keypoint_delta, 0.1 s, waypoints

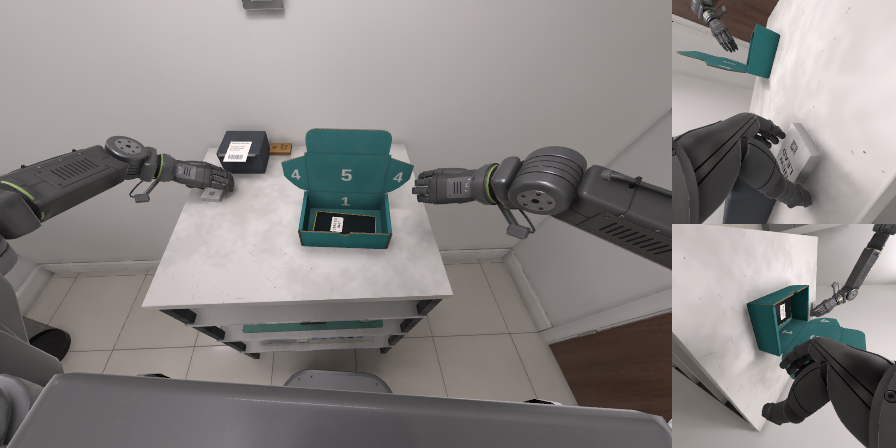R 213 380 356, 15 70 70, -98 17 4, 50, tips 13 8 104, 18 70 105, 3 71 105, -10 71 102, -23 72 92. L -334 491 481, 10 86 49, -99 5 11, 73, tips 12 3 105, 18 -82 105, 3 -83 105, -10 -83 102, -23 -83 89. Base. Camera 1356, 0 81 59, 100 0 0

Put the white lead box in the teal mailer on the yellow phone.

R500500500496501500505499500t500500500i500500500m500500500r500500500l500500500 L500500501505500497496500499t500499500i500503500m500503500r500503500l500501501 B500500500
